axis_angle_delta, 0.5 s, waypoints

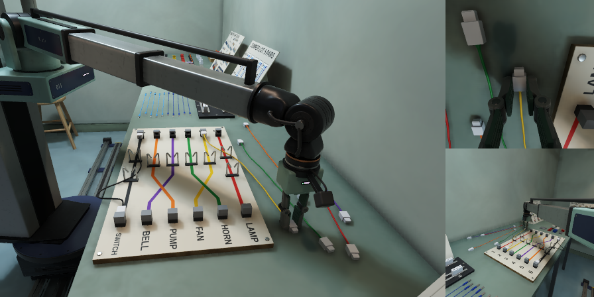R 900 -570 17, 0 0 -100, -96 -28 0, 16. Camera 760 -1053 415, -2 90 -44, 100 4 4

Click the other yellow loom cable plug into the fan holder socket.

position: -2.5 1.5 17.8; rotation: -0.05 -0.06 -1.00 2.8; gripper: 0.0
